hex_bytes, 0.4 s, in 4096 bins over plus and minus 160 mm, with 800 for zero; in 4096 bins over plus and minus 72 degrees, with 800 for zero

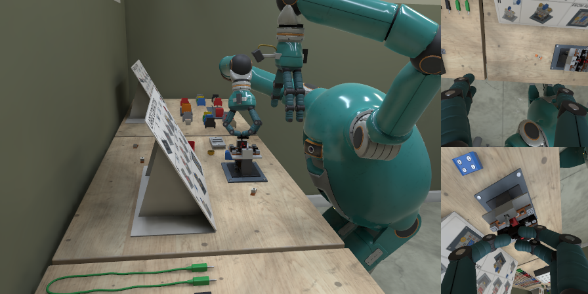R 81 327 1080, 5 93 -37, 96 -15 -25, 7, tips 0 -14 129, 12 13 130, -12 7 130. L 151 169 798, 0 100 0, -14 0 99, 126, tips 0 75 145, 12 -74 147, -12 -74 147. Base. Camera 443, 1 32 95, 100 -3 0

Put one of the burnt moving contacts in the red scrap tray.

7B069D6658577F7903F67800800800800800800800800800800800800800800800000800800800800800800800800800800800800
